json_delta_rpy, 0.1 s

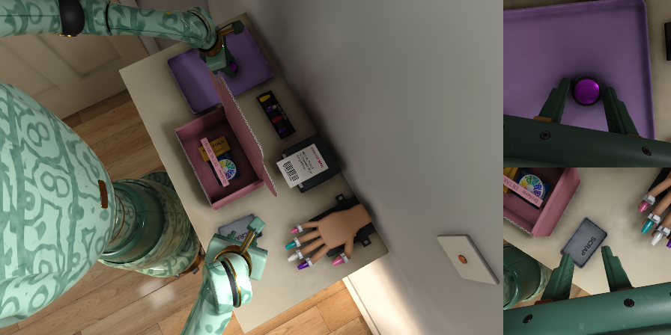R 407 -153 164, 16 29 -94, 86 -51 -1, 37. L 476 350 22, 35 -3 -94, -9 -100 0, 44. Base. Camera 430 -154 897, 4 21 -98, 98 -22 0

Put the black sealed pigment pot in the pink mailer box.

{"left": {"position": {"x": -0.9, "y": 0.0, "z": -0.6}, "rotation": {"roll": -0.2, "pitch": 0.0, "yaw": 0.1}, "grip": 0.36}}
